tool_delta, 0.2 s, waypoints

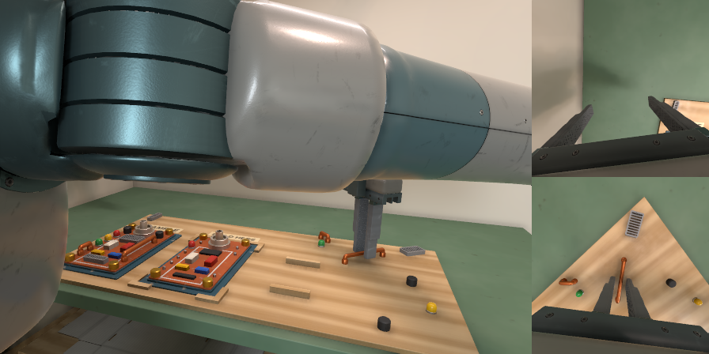R 217 295 696, 0 100 1, 40 1 -92, 25. L -474 216 1012, 0 100 0, 100 0 -5, 128. Base. Camera 328, 1 20 98, 100 -3 0

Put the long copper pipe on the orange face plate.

R500500504500500500500 L500500500500500500500
